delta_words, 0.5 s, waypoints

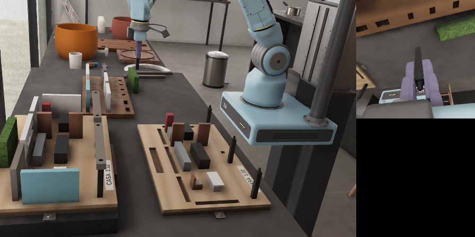R -108 335 1322, 0 100 0, -22 0 98, 10. Base. Camera 508, 4 40 92, 99 -11 0

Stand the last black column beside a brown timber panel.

R right 114 near 158 tipaway 0 close 2 B500500500
